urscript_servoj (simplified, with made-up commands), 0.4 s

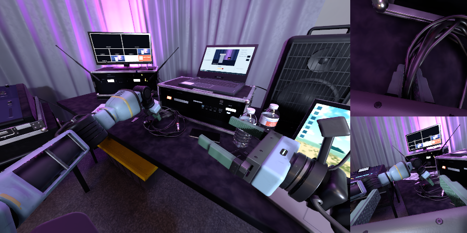R joints 82 9 -36 120 -121 48 -3, 494 96 235, 27 96 8, 96 -28 0, 110. L joints 114 44 -52 43 66 -74 -8, 745 524 17, 45 -1 -89, -3 -100 0, 18. Torso joints 221. Head 34 28. Camera 246 51 396, 73 50 -48, 56 -83 0
right: servoj([1.4376, 0.1520, -0.6236, 2.1015, -2.1070, 0.8416, -0.0512])
right: rq_move(1)
left: servoj([1.9828, 0.7633, -0.9118, 0.7523, 1.1568, -1.2855, -0.1480])
left: rq_move(214)
set_torso([0.221])
set_head([0.5991, 0.4973])

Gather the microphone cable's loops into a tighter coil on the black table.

right: servoj([1.4401, 0.1508, -0.6229, 2.1027, -2.1087, 0.8440, -0.0481])
left: servoj([1.9052, 0.9178, -0.9295, 1.0150, 1.2339, -1.3021, -0.0818])
left: rq_move(219)
set_torso([0.220])
set_head([0.5961, 0.4965])
